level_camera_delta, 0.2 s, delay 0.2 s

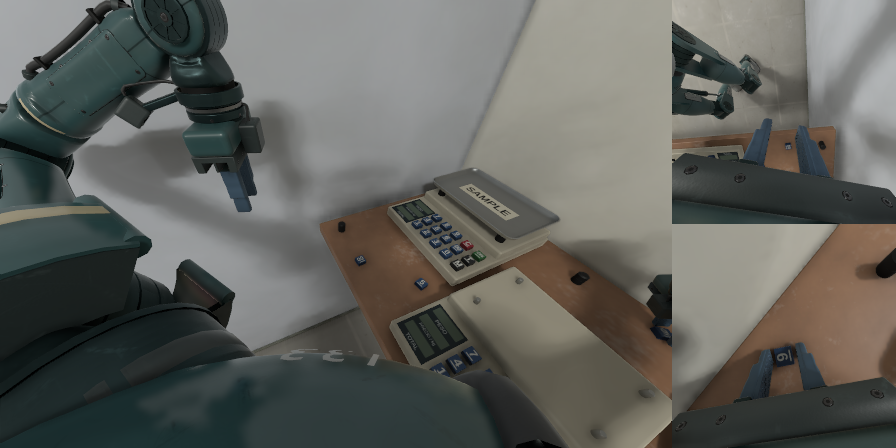R 678 473 174, 40 91 -10, -26 1 -96, 31. L -142 215 285, 0 100 -2, -7 2 100, 32. Base. Camera 494, 0 70 72, 100 0 0

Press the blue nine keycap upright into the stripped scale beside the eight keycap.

R500504501500500500500 B500500500
